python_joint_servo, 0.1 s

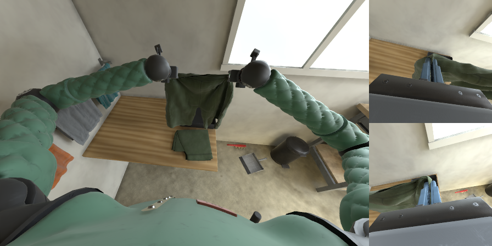R joints 52 48 -49 135 26 -91 62, 716 -188 1337, 82 2 -57, 2 -100 -1, 5. L joints 67 48 -68 134 28 -91 74, 719 141 1338, 82 -2 -58, -1 -100 1, 4. Torso joints 933. Base. Head 6 52. Camera 140 7 1685, 61 6 -79, 10 -100 0
right.servo_j([0.900, 0.843, -0.859, 2.361, 0.458, -1.592, 1.086])
right.gripper.move(0.005)
left.servo_j([1.178, 0.836, -1.182, 2.338, 0.494, -1.584, 1.296])
left.gripper.move(0.004)
torso.move(0.933)
base.move(0.000, 0.000, 0.000)
head.move(0.098, 0.902)

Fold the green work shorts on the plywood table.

right.servo_j([0.901, 0.843, -0.862, 2.359, 0.444, -1.610, 1.093])
right.gripper.move(0.000)
left.servo_j([1.179, 0.837, -1.186, 2.337, 0.487, -1.598, 1.295])
left.gripper.move(0.006)
